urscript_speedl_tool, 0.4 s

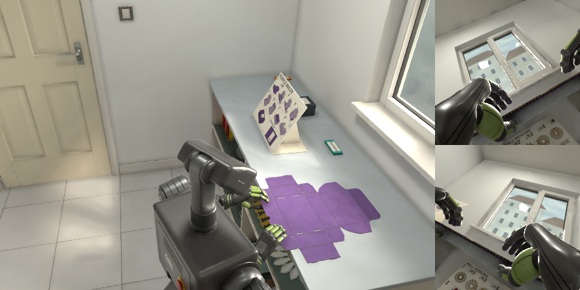R 247 1139 1048, 67 31 67, 22 -95 21, 27, tips 15 25 124, 22 66 125, 4 67 125, -13 68 121, -28 67 109. L 213 1140 1218, 94 31 -13, -31 95 3, 29, tips 15 -25 124, 21 -71 125, 4 -67 125, -12 -65 121, -28 -69 109. Base. Camera 1905, 1 56 83, 100 -1 0

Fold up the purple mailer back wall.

speedl(in_tool([0.020, -0.010, -0.030, 0.00, 0.00, 0.00]), a=5) # right
rq_move(175) # right
set_thumb([0.000, -0.005, 0.000]) # right
set_index([-0.002, 0.008, 0.000]) # right
set_middle([0.000, 0.006, 0.001]) # right
set_ring([0.000, 0.003, 0.002]) # right
set_little([0.000, 0.004, 0.000]) # right
speedl(in_tool([0.013, 0.010, -0.033, 0.00, 0.00, 0.00]), a=5) # left
rq_move(178) # left
set_thumb([0.000, 0.003, 0.000]) # left
set_index([0.000, 0.001, -0.001]) # left
set_middle([0.000, -0.006, 0.002]) # left
set_ring([0.000, -0.005, 0.000]) # left
set_little([0.000, -0.006, -0.002]) # left
set_base([0.000, 0.000, 0.000])
